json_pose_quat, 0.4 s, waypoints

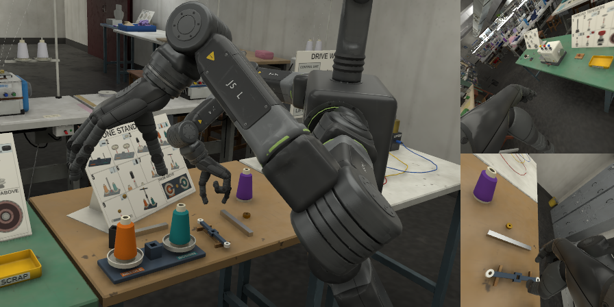R 290 -234 117, -5 14 -99, -94 -34 0, 25, tips 15 17 124, 15 72 125, 6 43 73, -10 41 65, -21 39 59. L 332 433 452, 0 -1 -100, -96 -29 1, 96, tips 15 12 123, 21 -106 124, 4 -106 125, -13 -107 122, -28 -104 102. Base. Camera 93 1070 711, 12 -94 -32, -99 -15 7
{"right": {"position": [0.290, -0.234, 0.117], "rotation": [0.043, -0.817, 0.571, 0.062], "gripper": 0.025, "thumb": [0.015, 0.017, 0.124], "index": [0.015, 0.072, 0.125], "middle": [0.006, 0.043, 0.073], "ring": [-0.010, 0.041, 0.065], "little": [-0.021, 0.039, 0.059]}, "left": {"position": [0.332, 0.433, 0.452], "rotation": [0.004, 0.805, -0.594, 0.001], "gripper": 0.096, "thumb": [0.015, 0.012, 0.123], "index": [0.021, -0.106, 0.124], "middle": [0.004, -0.106, 0.125], "ring": [-0.013, -0.107, 0.122], "little": [-0.028, -0.104, 0.102]}, "base": [0.000, 0.000, 0.000]}

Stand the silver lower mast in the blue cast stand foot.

{"right": {"position": [0.241, -0.314, 0.072], "rotation": [0.055, -0.895, 0.429, 0.111], "thumb": [0.015, 0.019, 0.124], "index": [0.015, 0.075, 0.125], "middle": [0.006, 0.043, 0.074], "ring": [-0.010, 0.040, 0.066], "little": [-0.021, 0.039, 0.060]}, "left": {"position": [0.331, 0.432, 0.453]}}
